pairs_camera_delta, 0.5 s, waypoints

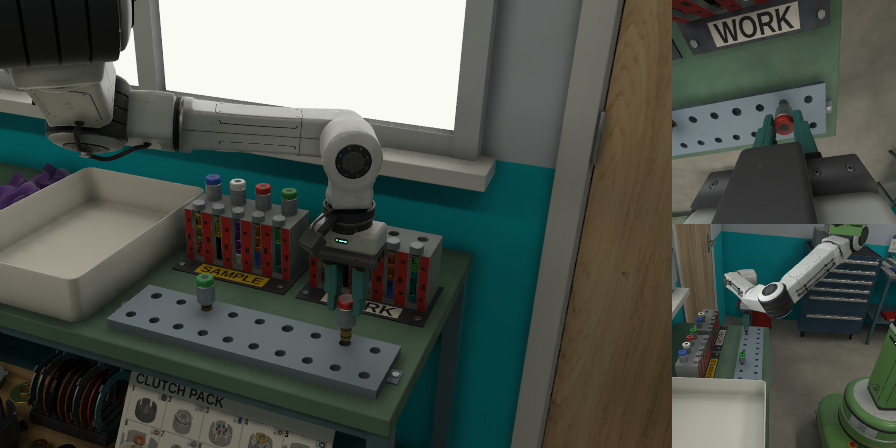R 15 109 1033, -2 90 44, 93 18 -33, 27. Base. Camera 1434, 2 -90 -44

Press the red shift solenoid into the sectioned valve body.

position x=+25 y=-109 z=+7 rotation rx=+0.0 ry=+0.0 rz=+0.2 grip=-11 | base forward=+0 left=+0 turn_left=+0.0
